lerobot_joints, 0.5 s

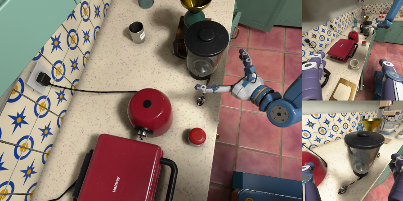R joints 144 44 132 22 80 57, 538 -470 197, 68 -65 -33, -69 -72 0, 126, tips 0 -94 133, 12 92 134, -12 92 134. L joints 172 50 102 16 -56 -12, 542 252 388, 32 -82 -47, -95 -29 -15, 126, tips 0 75 145, 12 -74 147, -12 -74 147. Torso joints 771. Camera 618 -92 821, 18 -36 -92, -98 -17 -12
{"right_j1.pos": 143.8, "right_j2.pos": 43.9, "right_j3.pos": 132.0, "right_j4.pos": 21.9, "right_j5.pos": 79.8, "right_j6.pos": 56.6, "right_grip.pos": 100, "right_thumb_x.pos": 0.0, "right_thumb_y.pos": -93.6, "right_thumb_z.pos": 133.0, "right_index_x.pos": 11.5, "right_index_y.pos": 92.0, "right_index_z.pos": 134.5, "right_middle_x.pos": -11.5, "right_middle_y.pos": 92.0, "right_middle_z.pos": 134.5, "left_j1.pos": 171.6, "left_j2.pos": 49.8, "left_j3.pos": 101.6, "left_j4.pos": 15.5, "left_j5.pos": -55.5, "left_j6.pos": -11.6, "left_grip.pos": 100, "left_thumb_x.pos": 0.0, "left_thumb_y.pos": 75.1, "left_thumb_z.pos": 145.5, "left_index_x.pos": 11.5, "left_index_y.pos": -74.1, "left_index_z.pos": 146.5, "left_middle_x.pos": -11.5, "left_middle_y.pos": -74.1, "left_middle_z.pos": 146.5, "t1.pos": 771.0}

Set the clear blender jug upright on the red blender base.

{"right_j1.pos": 135.9, "right_j2.pos": 43.9, "right_j3.pos": 126.7, "right_j4.pos": 21.1, "right_j5.pos": 85.5, "right_j6.pos": 62.3, "right_grip.pos": 100, "right_thumb_x.pos": 0.0, "right_thumb_y.pos": -93.1, "right_thumb_z.pos": 132.7, "right_index_x.pos": 11.5, "right_index_y.pos": 92.5, "right_index_z.pos": 134.1, "right_middle_x.pos": -11.5, "right_middle_y.pos": 92.5, "right_middle_z.pos": 134.1, "left_j1.pos": 171.6, "left_j2.pos": 49.8, "left_j3.pos": 101.7, "left_j4.pos": 15.5, "left_j5.pos": -55.5, "left_j6.pos": -11.6, "left_grip.pos": 100, "left_thumb_x.pos": 0.0, "left_thumb_y.pos": 75.1, "left_thumb_z.pos": 145.5, "left_index_x.pos": 11.5, "left_index_y.pos": -74.1, "left_index_z.pos": 146.5, "left_middle_x.pos": -11.5, "left_middle_y.pos": -74.1, "left_middle_z.pos": 146.5, "t1.pos": 771.0}
